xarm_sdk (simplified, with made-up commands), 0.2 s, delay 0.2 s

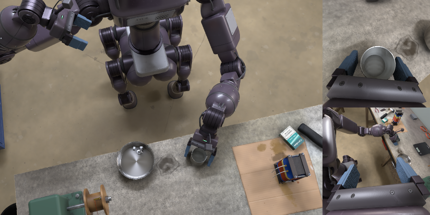R 386 -257 383, 34 77 -54, 93 -21 29, 94. L 806 57 28, 64 -46 -61, -59 -81 0, 86. Camera 1044 -153 1338, -34 8 -94, 23 97 0
right.set_servo_cartesian([385.6, -256.9, 382.6, 151.5, -52.3, 100.6])
right.set_gripper_position(850)
left.set_servo_cartesian([806.4, 57.0, 28.5, -179.6, -52.2, -36.2])
left.set_gripper_position(777)

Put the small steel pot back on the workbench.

left.set_servo_cartesian([803.0, 60.0, 32.6, -179.7, -52.1, -36.1])
left.set_gripper_position(849)
